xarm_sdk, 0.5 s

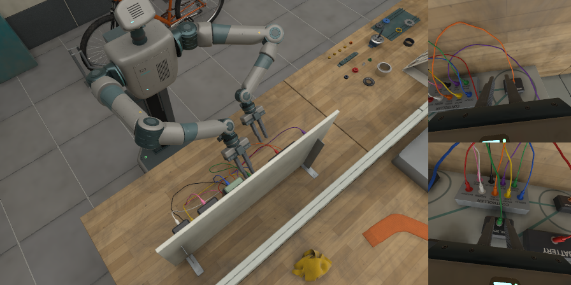R 761 71 1090, 71 0 -70, 0 100 -1, 28. L 621 306 976, 70 -1 -71, 0 100 -1, 30. Base. Camera 1092 -350 2341, -39 28 -88, 61 79 -3
right.set_servo_cartesian([760.8, 71.0, 1089.9, -179.6, 45.4, -179.6])
right.set_gripper_position(186)
left.set_servo_cartesian([620.9, 306.2, 976.3, -179.5, 44.8, -179.8])
left.set_gripper_position(197)
base.move(0.0, 0.0, 0.0)

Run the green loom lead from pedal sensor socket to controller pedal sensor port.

right.set_servo_cartesian([729.8, 70.9, 1113.4, -179.6, 45.4, -179.6])
right.set_gripper_position(197)
left.set_servo_cartesian([615.7, 317.2, 987.3, -179.6, 44.8, -179.9])
base.move(0.2, 0.0, 0.0)
